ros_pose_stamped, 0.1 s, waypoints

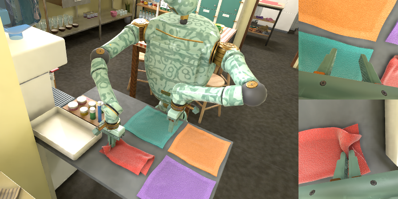R 557 -71 26, 0 1 -100, -1 -100 -1, 4. L 340 139 91, 0 0 -100, 100 -1 0, 49. Base. Camera 1133 364 816, -74 -35 -58, -49 86 11
right_pose: {position: {x: 0.5567, y: -0.0708, z: 0.0257}, orientation: {x: -1.000, y: 0.005, z: -0.001, w: 0.006}}
right_gripper: {position: 0.0045}
left_pose: {position: {x: 0.3404, y: 0.1391, z: 0.0915}, orientation: {x: 0.709, y: 0.705, z: 0.001, w: 0.002}}
left_gripper: {position: 0.0492}
base: {forward: 0.0000, left: 0.0000, turn_left: 0.000}

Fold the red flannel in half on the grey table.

right_pose: {position: {x: 0.5571, y: -0.0720, z: 0.0220}, orientation: {x: -1.000, y: 0.001, z: -0.003, w: 0.005}}
right_gripper: {position: 0.0000}
left_pose: {position: {x: 0.3405, y: 0.1392, z: 0.0918}, orientation: {x: 0.709, y: 0.705, z: 0.006, w: 0.007}}
base: {forward: 0.0003, left: -0.0001, turn_left: 0.000}
